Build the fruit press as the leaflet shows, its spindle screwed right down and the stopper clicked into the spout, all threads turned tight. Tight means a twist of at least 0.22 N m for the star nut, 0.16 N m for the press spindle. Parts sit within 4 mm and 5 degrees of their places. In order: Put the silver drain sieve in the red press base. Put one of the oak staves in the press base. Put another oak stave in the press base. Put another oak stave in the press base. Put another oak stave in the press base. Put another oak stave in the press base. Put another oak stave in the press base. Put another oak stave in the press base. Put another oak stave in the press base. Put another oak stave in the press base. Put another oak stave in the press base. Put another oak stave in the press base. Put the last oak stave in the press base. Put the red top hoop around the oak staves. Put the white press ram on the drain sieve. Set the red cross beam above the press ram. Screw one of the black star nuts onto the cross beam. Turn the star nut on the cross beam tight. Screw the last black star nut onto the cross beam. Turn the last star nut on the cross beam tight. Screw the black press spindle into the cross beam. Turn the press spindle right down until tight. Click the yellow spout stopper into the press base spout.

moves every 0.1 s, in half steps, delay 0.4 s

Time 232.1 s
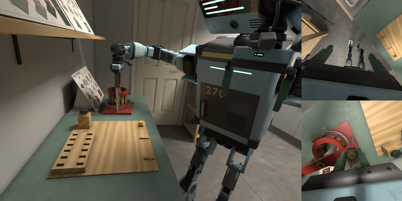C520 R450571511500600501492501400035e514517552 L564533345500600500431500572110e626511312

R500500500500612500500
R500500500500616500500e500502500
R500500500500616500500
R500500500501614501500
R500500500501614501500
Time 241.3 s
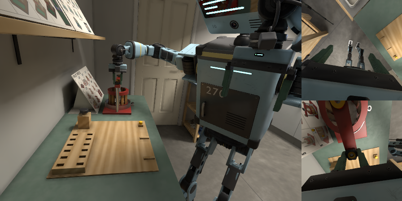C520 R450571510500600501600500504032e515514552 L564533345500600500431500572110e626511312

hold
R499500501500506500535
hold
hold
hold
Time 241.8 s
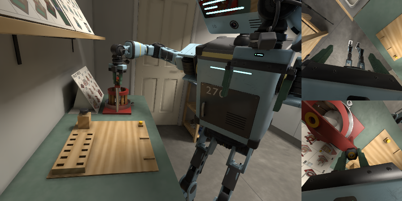C520 R450571511500600502590500457033e514514552 L564533345500600500431500572110e626511312

R501500499
hold
R500496500e503506503
R500480500e503506503
R497464500500496500500e501504501
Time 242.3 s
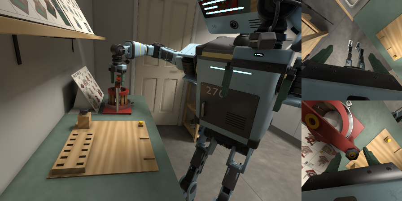C520 R449571511500600502589500455068e514514552 L564533345500600500431500572110e626511312

R490462498500486500500
R477468497500474500500
R465482492500466500500
R459494486500462500500
R471504475500462500500
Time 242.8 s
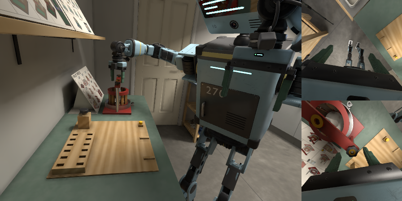C520 R449566511500600502590501457068e514515552 L564533345500600500431500572110e626511312

R490508463500460500500
R507512449500450503500
R522514438500438503500
R527514433500434500500
R527516430500434500500
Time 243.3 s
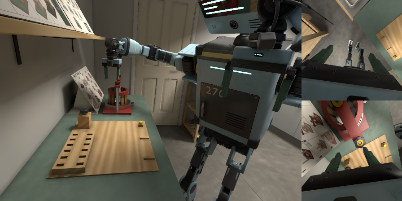C520 R441563507500600501599500485068e507518546 L564533345500600500431500572110e626511312

R526518429500432500500
R522520424500432500500
R508524418499434499500
R490530413499434499500
R454536417500436500500e447540426
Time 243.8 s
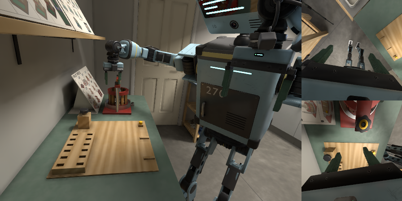C520 R447567489499600501588500547068e502521543 L564533345500600500431500572110e626511312

R420540427499442501500
R398536445499456501500
R392536462500468500500
R396538472500480503500
R406544476500490503500
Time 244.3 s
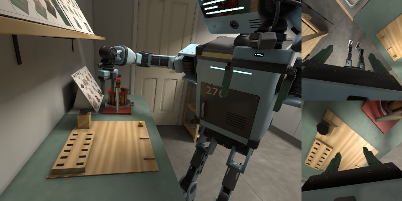C520 R442575466500600500544500590068e491530529 L564533345500600500431500572110e626511312

R433550484500496503500
R468554495
R489540503
hold
R500502503
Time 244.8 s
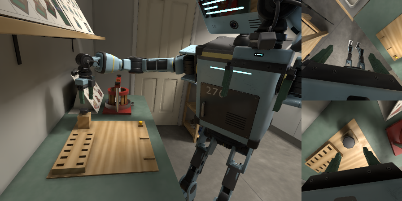C520 R416587457501600500522500597068e480537502 L564533345500600500431500572110e626511312

hold
hold
R499512499
R499530499
R500540500
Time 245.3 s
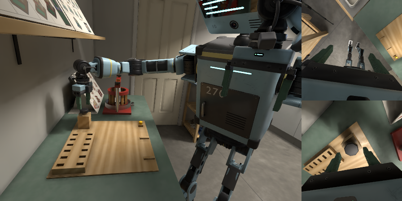C520 R414593457500600500522500598068e479540497 L564533345500600500431500572110e626511312

R500540500
R499528499
R500512500
hold
hold
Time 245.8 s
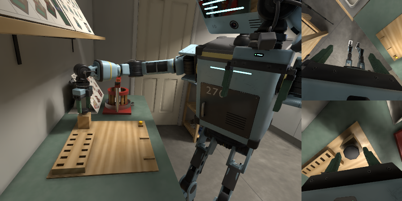C520 R414600457499600500522500597068e480542497 L564533345500600500431500572110e626511312

R500500500500500500460
R500500500500500500460
R500500500500500500460
R500500500500500500460
R500500500500500500490
R500490500500500500490
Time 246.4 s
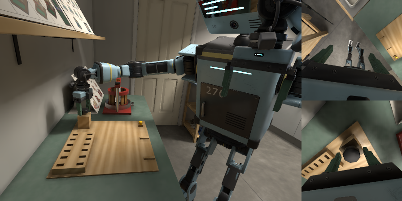C520 R414602457499600500522500597068e480543496 L564533345500600500431500572110e626511312

R500472500500500500490
R500448500
R501426501
R514422509500490500500
R536432521501474499500
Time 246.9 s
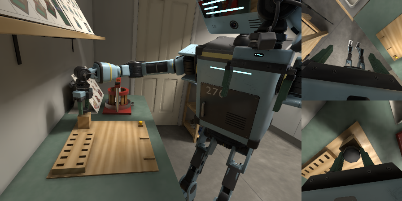C520 R414601457499600500522500597048e480543497 L564533345500600500431500572110e626511312

R561450536501458499500
R582464546499446499500
R595472554499440499500
R598474554499434499500
R593474555500430497500
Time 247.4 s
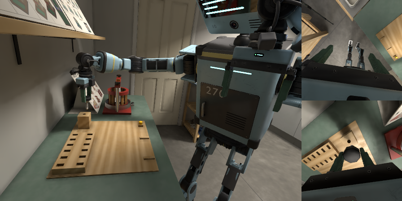C520 R419583459499600501509499600048e480537503 L564533345500600500431500572110e626511312

R586470556500430497500
R576466557500430497500
R568462560499428499500
R558456564499428499500
R545448568500428497500
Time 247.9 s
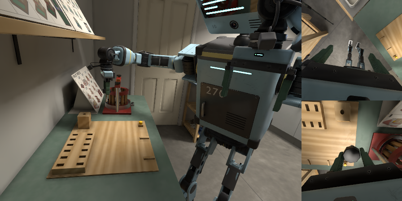C520 R443575474499600500451500587048e492529530 L564533345500600500431500572110e626511312

R532442569501428499500e553476541
R516440570500430500500
R505440572499430499500
R496442578500430500500
R491444583500430500500e531478515
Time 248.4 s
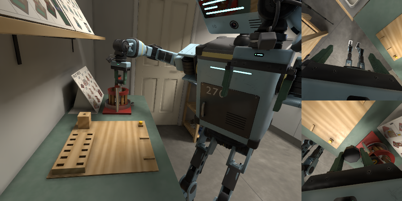C520 R459563491501600500407501538048e508517547 L564533345500600500431500572110e626511312

R481454590500430500500e532464511
R469466595500430500500e527454505
R455478598501432501500e510470499
R448490596501436501500e495490494
R450508586501446501500e489492491
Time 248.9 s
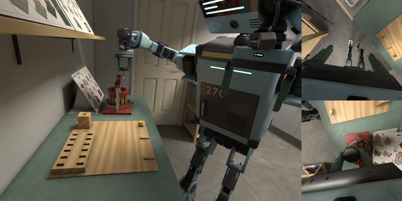C520 R459547512501600500404501473048e519513554 L564533345500600500431500572110e626510312

R458520570501460501500e489494491
R476534542501476501500
R491542514501488501500
R499526501
hold
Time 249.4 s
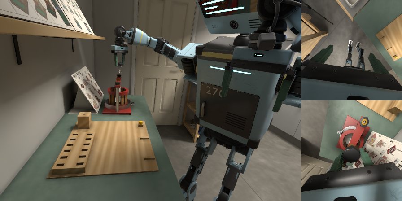C520 R448544535501600500431501428048e521506554 L564534345500600500431500572110e626511312

hold
R500502500
R500518500
R500536500501500499500
R500538500
